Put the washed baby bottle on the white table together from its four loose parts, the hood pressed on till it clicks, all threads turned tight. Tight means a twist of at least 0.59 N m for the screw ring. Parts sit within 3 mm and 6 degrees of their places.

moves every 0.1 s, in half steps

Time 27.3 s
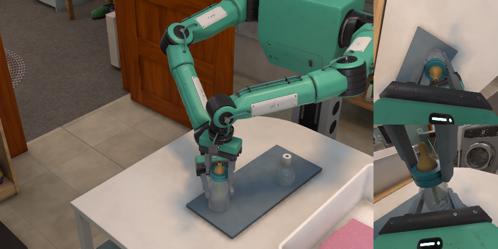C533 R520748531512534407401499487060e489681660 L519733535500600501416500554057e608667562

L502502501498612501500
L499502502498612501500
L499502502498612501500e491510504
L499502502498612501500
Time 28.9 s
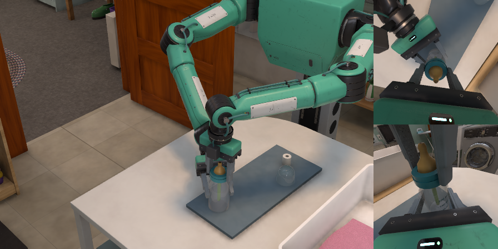C533 R520748531512534407401498487060e489681660 L520733535501600500574499432057e608671562

L501502502499592502500
L499502502501570502500e495508503
L501502502501540502500
hold
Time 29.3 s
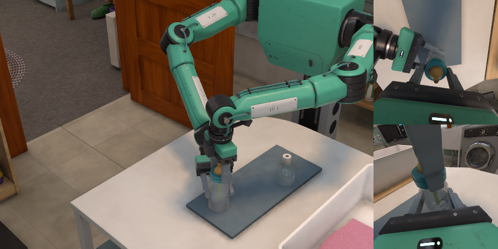C533 R520748531512534407401499487060e489680660 L519733535500600500539500408057e608671562

hold
hold
L501498502500500500500
hold
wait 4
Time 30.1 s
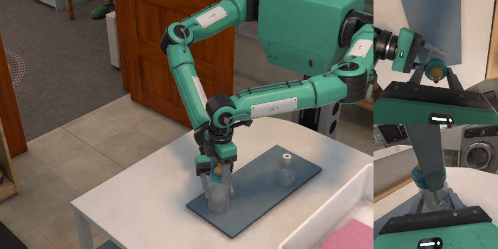C533 R520748531512534407401499487060e489681660 L519733535500600500538499408057e609671561

hold
hold
L501498502500500500510
hold
hold
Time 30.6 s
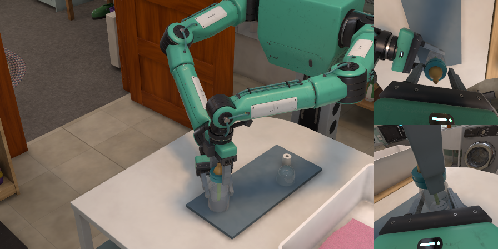C533 R520748531512534407401499487060e489681660 L520733535501600500538499408067e609671561

hold
L501498502500494500500
L501500502502472501500
L499502502502446501500
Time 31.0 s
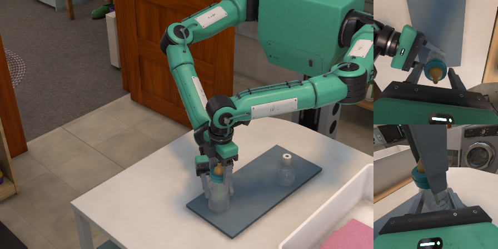C533 R520748531512534407401499487060e489681660 L520734535500600500551500414067e609672561

L499502502502418501500
L501500504500398500500e491496504
L501498502501390498500
L501496502501388498500
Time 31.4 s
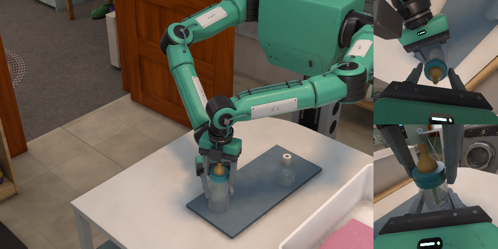C533 R520748531512534407401499487060e489681660 L519734535500600500596500473067e609671562

L501498502500390500500
L501498502500390500500e491496504
L502498501502390501500
L499496502502390501500
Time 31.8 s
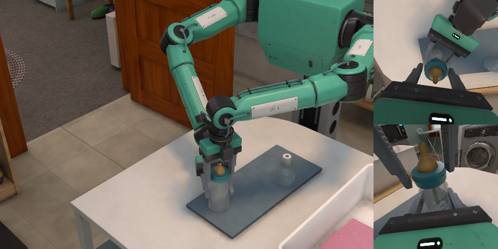C533 R520748531512534407401499487060e489681660 L519734535500600500590500543067e609670562

L501498502502388499500e488498505
L501498502501388498500
L501498502501388498500
L501500502502390499500
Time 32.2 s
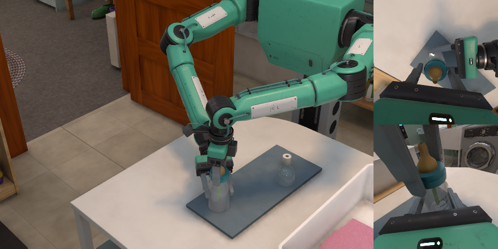C533 R520748531512534407401499487060e489681660 L519734535500600500519500598067e608670562

L502498501502388501500e491496504
L501498502500388500500
L501496502501390498500
L501496502502394499500
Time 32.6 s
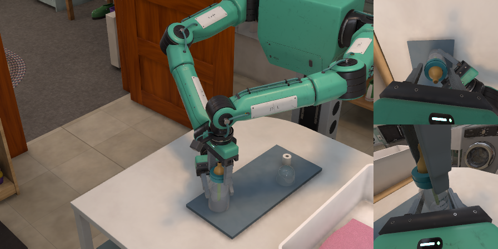C533 R520748531512534407401499487060e489681660 L519734535500600500440500580067e608669562

L501498502500410500500e493496504
L501498502500432500500
L501496502500456500500
L501498502500474500500
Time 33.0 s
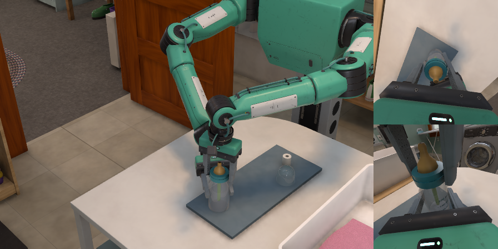C533 R520748531512534407401499487060e489681660 L519734535500600500411500546067e608668562

L501498502500488500500
hold
hold
L501498502500502500478
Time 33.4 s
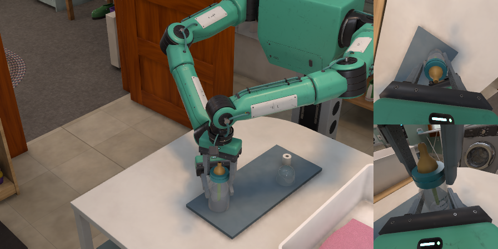C533 R520748531512534407401499487060e489681660 L519734535500600500410500543067e608668562

hold
L501498502500500500500
hold
L501498502500510500500
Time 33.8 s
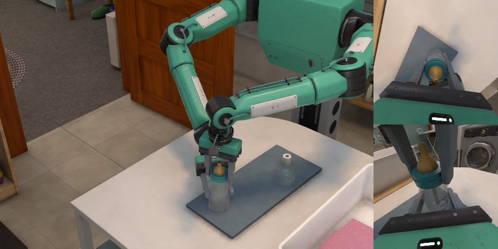C533 R520748531512534407401499487060e489681660 L519734535500600500410500544057e608668562

L501500502500550500500
L502500501499590502500e493508502
L502500501499608502500
L501500502498612501500
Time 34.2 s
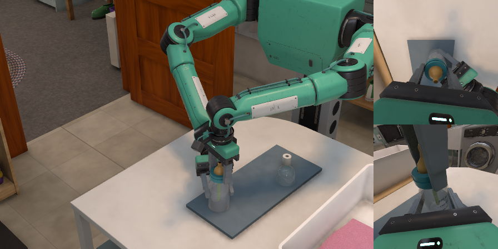C533 R520748531512534407401499487060e489681660 L520734535500600501446499584057e608669562

L499500502498614501500e491508504
L499500502498612501500
L499500502498612501500
L499500502498614501500e495512503
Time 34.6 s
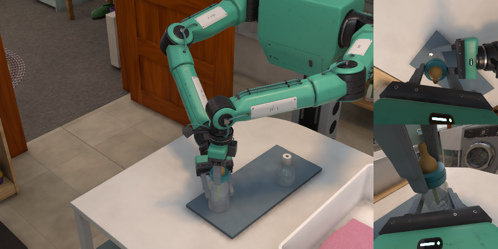C533 R520748531512534407401499487060e489681660 L519734535501600501537499593057e608670562

L499500502498612501500
L501500502499612504500e494506500
L501500502499612504500
L501500502497612503500
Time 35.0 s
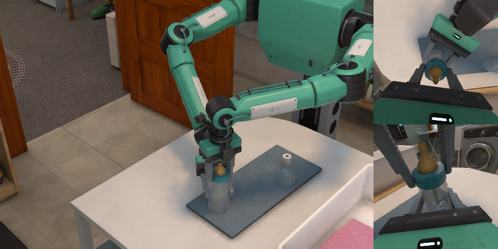C533 R520748531512534407401499487060e489681660 L519734535501600501594499535057e608671562

L499500502498612501500e497508503
L499500502499608502500
L501500502499592502500
L501500504499576504500e496502501
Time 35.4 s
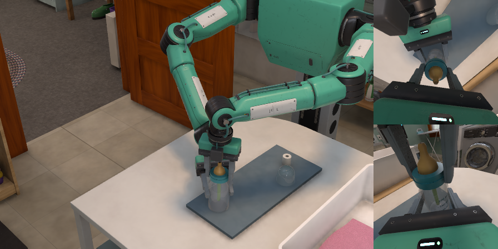C533 R520748531512534407401499487060e489681660 L519734535501600500595499469057e608672562

L501500502499560502500
L501500502499546502500
L501500502499534502500
L501500502501524502500
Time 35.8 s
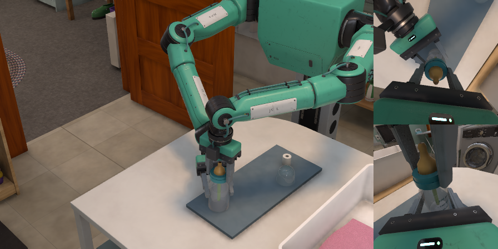C533 R520748531510534406401499489060e489680659 L519734535501600500579499439057e608672562

L501500502501514502500
hold
hold
L501500502499506502511
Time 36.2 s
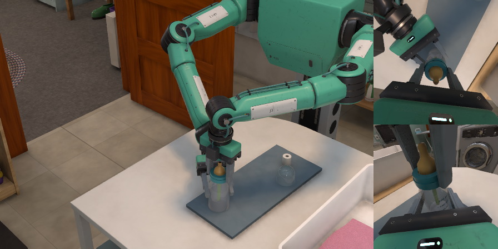C533 R520748531510534406401499489060e490679659 L519734535501600500577499436057e608672562

hold
hold
L501496504502502501500
L501490504502500501508
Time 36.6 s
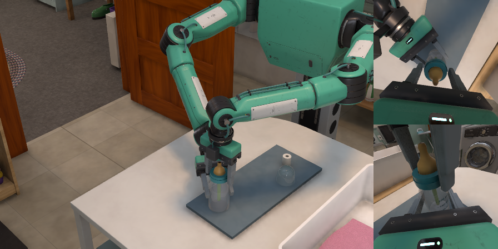C533 R520748531512534407401500487060e489681660 L519734535500600501575500434076e609672561

L503468503
L514448508
L538442520
L564454533e569470473
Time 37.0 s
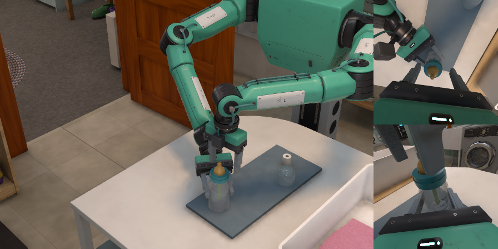C533 R520748531512534407401500487060e489681660 L525725538500600500575500434076e614668559

L582480540e587480469
L589506546500500500500e588496471
L589524546
L587532546
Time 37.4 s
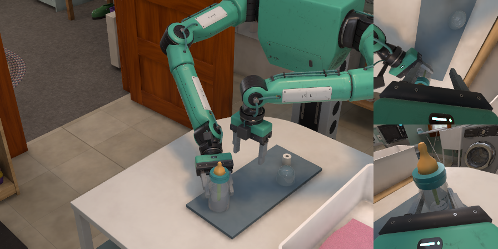C533 R520748531512534407401499487060e489681660 L541725546499600500575500434076e634665553

L585540545
L583544545
L582548542e570518494
L580552542e567514497
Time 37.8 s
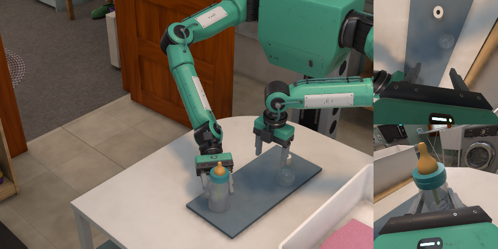C533 R520748531512534407401499487060e489681660 L561736556499600500575501434076e652669551

L572550540
L563548535
L547538527
L528526518
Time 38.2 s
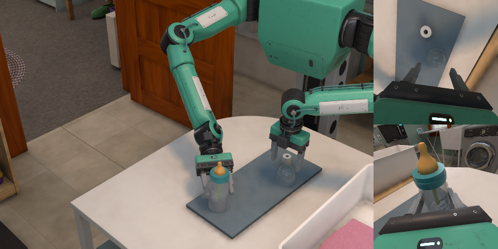C533 R520748531512534407401499487060e489681660 L573746563499600500575501434076e664673551

L512514509
hold
L501500502
hold
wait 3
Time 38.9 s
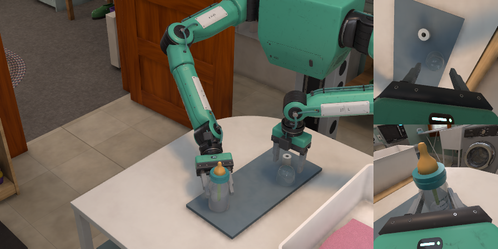C533 R520748531512534407401499487060e489681660 L574747563499600501575501434076e665674551

L498528506
L500556508498500499500
L500562506
L499550504
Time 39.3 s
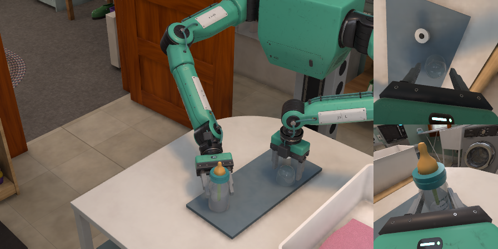C533 R520748531512534407401499487060e489681660 L574757564500600500575500434076e664679551

L499532502
L499514502
L499504502
hold
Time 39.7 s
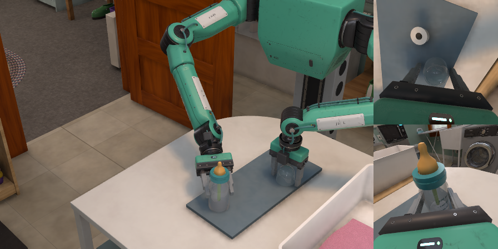C533 R520748531512534407401499487060e489681660 L574761564500600500575500434076e663681551

hold
L501498502500500500469
hold
hold
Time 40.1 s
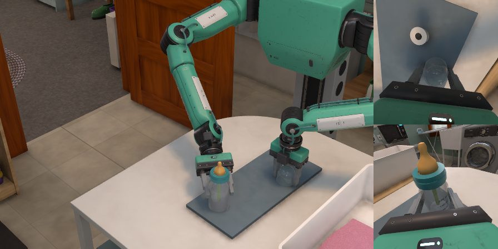C533 R520748531512534407401499487060e489681660 L574762564500600500575500434057e663681551

hold
hold
hold
L485472494500498500500e484482498
L467444485500496500500
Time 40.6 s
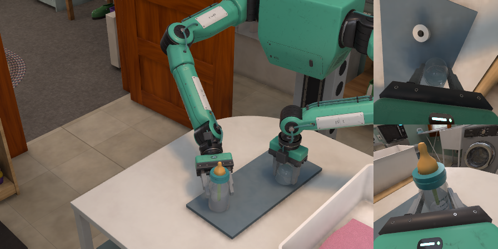C533 R520748531512534407401499487060e489681660 L572758563499600500576501435057e662680551

L448426476498494499500
L437422471498494499500
L432420468500492500500
L428420467500492500500
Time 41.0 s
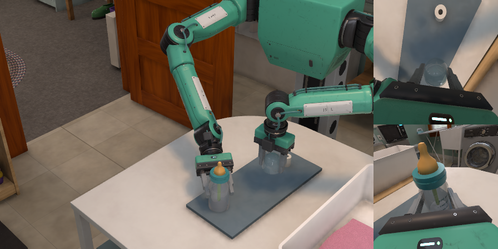C533 R520748531512534407401499487060e489681660 L559742556500600500579500439057e652673550

L428424467500494500500e430468506
L427426464500494500500e427466510
L423428463498492499500
L423432463498492501500
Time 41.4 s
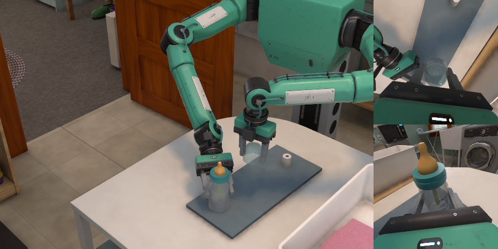C533 R520748531512534407401499487060e489681660 L545728548501600500582500443057e637666552

L421434463499494502500
L419438460500494500500
L418452460498494499500e401484538
L423472463498492501500e398488541
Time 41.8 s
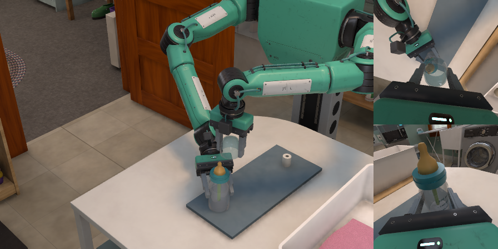C533 R520748531512534407401499487060e489681660 L525715538501600501585500447057e618662558

L447514474498494501500
L473552485498494501500
L493564494
L500550500500496500500
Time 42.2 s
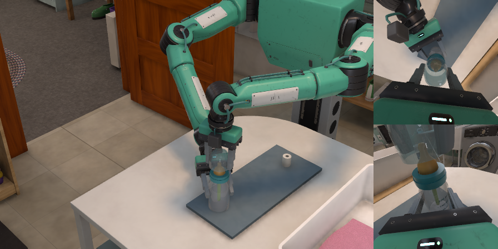C533 R520748531512534407401499487060e489681660 L519724535500600500587500450057e609666562

L501528502500498500500
L501512502
hold
hold
hold
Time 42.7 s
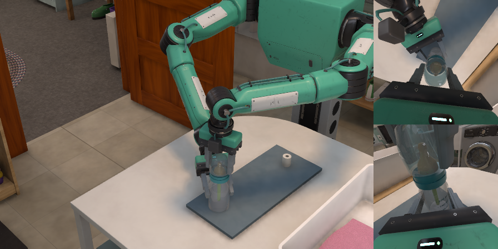C533 R520748531512534407401499487060e489681660 L519727535500600500587500451057e609669562

hold
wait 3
L501504502488500505500
L501508504481500509500
L501506502487500509500
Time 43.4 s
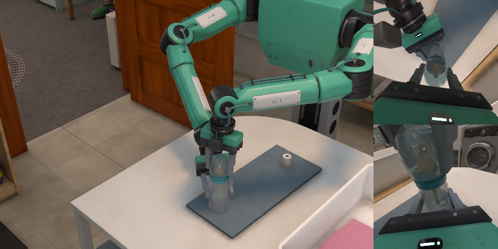C533 R520748531512534407401499487060e489681660 L519728535497600492587499451057e612668560

L501502498
L498504499502500499500
L498504501505500495500
L501504502510500494500
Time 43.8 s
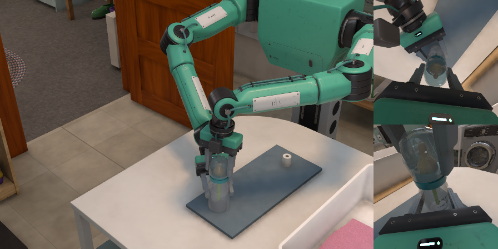C533 R520748531512534407401500487060e489681660 L519730535498600494587499451057e611669560

L503506505514500493500
hold
hold
L501498502500500500500
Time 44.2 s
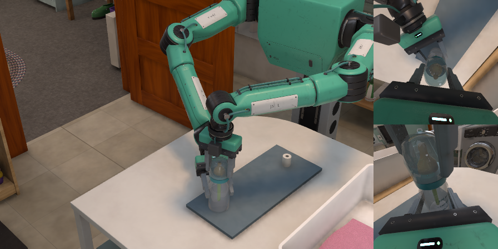C533 R520748531512534407401499487060e489681660 L519730535500600499587500451057e609670561

hold
L499500502
L499506502
L501512502
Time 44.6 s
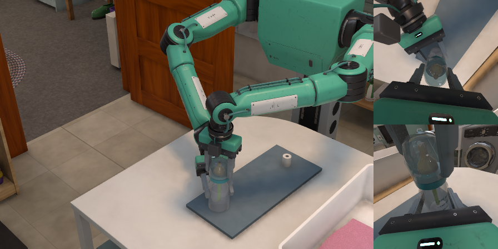C533 R520748531512534407401499487060e489681660 L519730535500600500587500451057e609671562

L501516502e489504503
L501520502e489506503
L501524502
L502526501
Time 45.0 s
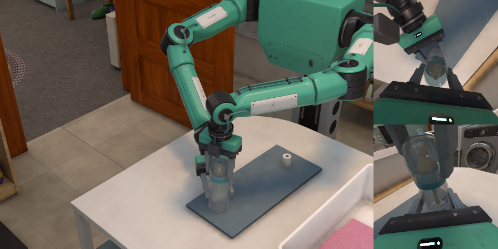C533 R520748531512534407401499487060e489682660 L519731535500600499587499451057e608670562

hold
hold
L501516502
L501508502
L501502502
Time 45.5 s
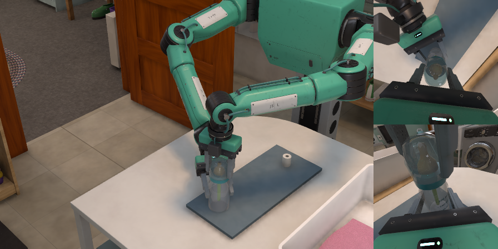C533 R520748531512534407401499487060e489681660 L519731535500600499587499451057e608670562

L501496502
hold
hold
L499496502500500500519
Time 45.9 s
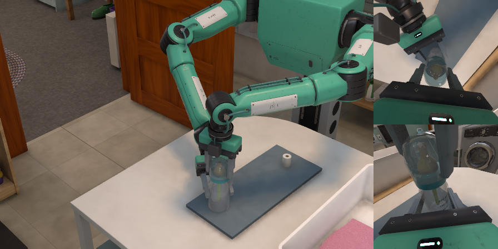C533 R520748531512534407401499487060e489681660 L519731535501600499587499451057e609670562

hold
hold
hold
R502498501500500500517
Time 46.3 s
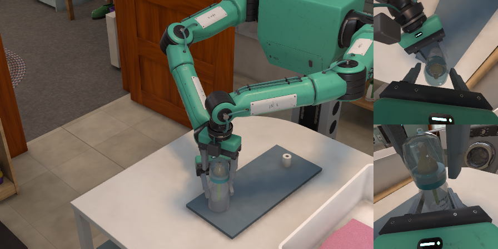C533 R520748531512534407401499487060e489681660 L519730535501600500587499451076e608670562

L501496502
hold
hold
L503486503
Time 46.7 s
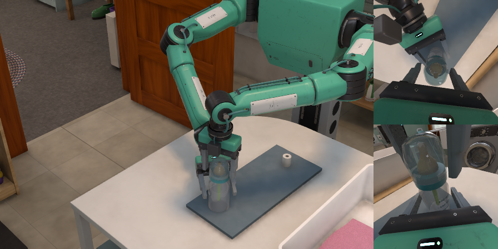C533 R520748531512534407401499487077e489681660 L519730535501600500587499451076e608669562

L501462502
R498492516 L501436502
R496484540 L501414504
R493474564 L503408505e489458512
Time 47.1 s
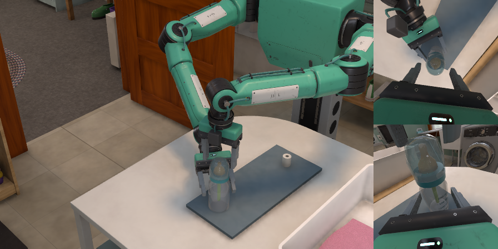C533 R519747535512534407401499487077e486678662 L519718534500600500587499451076e608664562

R493468583 L501414504e488456515
R492466587 L501434502
R491468580 L501458502
R493476564 L501478502
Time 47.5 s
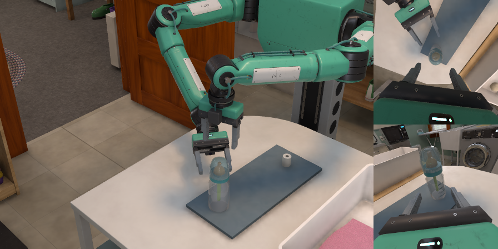C533 R517740552512534407401499487077e478668673 L519704535501600500587499451076e608656564

R497484543
R500490523 L502496501
hold
R501496502
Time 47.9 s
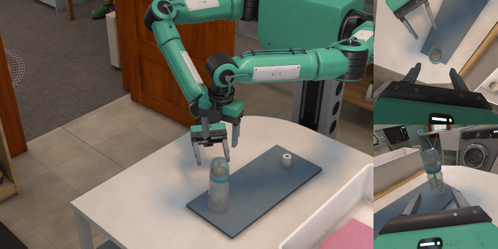C533 R516738558512534407401499487077e475665678 L519703535501600500587499451076e607656564

hold
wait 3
L503498503
hold
hold
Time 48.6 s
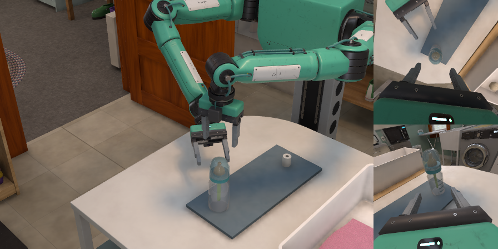C533 R516738558512534407401499487077e475665678 L519703535501600500587499451076e608656564

hold
hold
hold
hold
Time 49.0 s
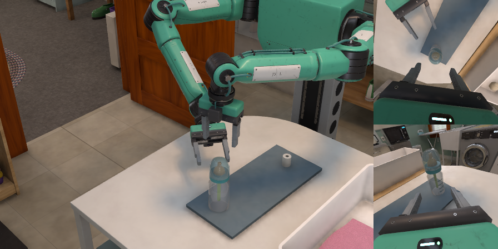C533 R516738558512534407401499487077e475665678 L519703535501600500587499451076e608656564

hold
hold
